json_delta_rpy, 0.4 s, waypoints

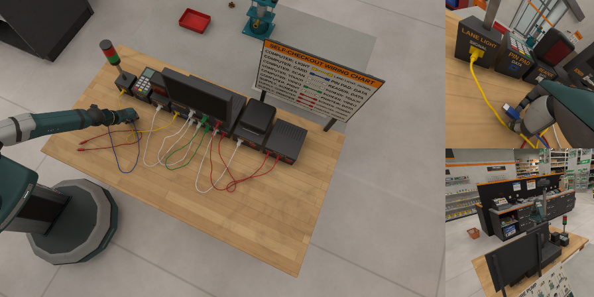R 362 611 865, -6 4 -100, 55 84 0, 8, tips 15 30 125, 15 63 126, 7 43 74. Base. Camera 1019 255 2088, -15 31 -94, 91 42 0

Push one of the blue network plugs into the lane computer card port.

{"arm": {"position": {"x": -0.1, "y": -0.2, "z": -1.8}, "rotation": {"roll": 0.0, "pitch": -0.1, "yaw": 0.0}, "grip": 0.00, "thumb": {"thumb_x": 0.0, "thumb_y": 5.7, "thumb_z": 0.0}, "index": {"index_x": 1.1, "index_y": -8.4, "index_z": 0.2}, "middle": {"middle_x": -0.1, "middle_y": 0.2, "middle_z": -0.2}}, "base": {"forward": -0.1, "left": 0.0, "turn_left": 0.0}}
